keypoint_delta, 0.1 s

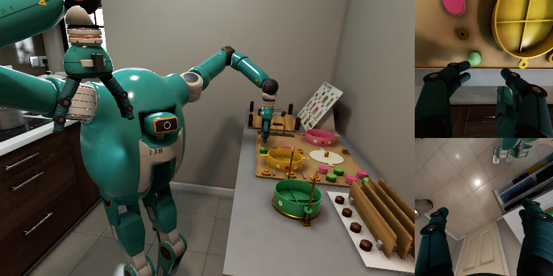R -230 162 516, 0 100 0, 66 0 75, 126, tips 0 -75 146, 12 74 147, -12 74 147. L 285 422 1127, 1 100 -2, -21 -2 -98, 55, tips 0 40 146, 12 -32 147, -12 -32 147. Base. Camera 519, 1 36 93, 100 -3 0

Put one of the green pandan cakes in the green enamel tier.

R501500500499500499499501499 L510525516490501509501500497t500496499i500504499m500504499 B500500500
